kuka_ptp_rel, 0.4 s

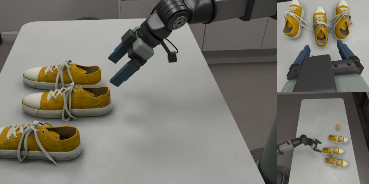R joints -69 94 96 96 -22 -58 27, 408 738 135, 51 43 -75, 72 -69 9, 94. Camera -138 1293 620, 52 -62 -59, -76 -64 1

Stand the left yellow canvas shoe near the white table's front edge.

PTP_REL {A1 0.87, A2 -1.11, A3 9.0, A4 9.0, A5 1.26, A6 2.19, A7 2.97}
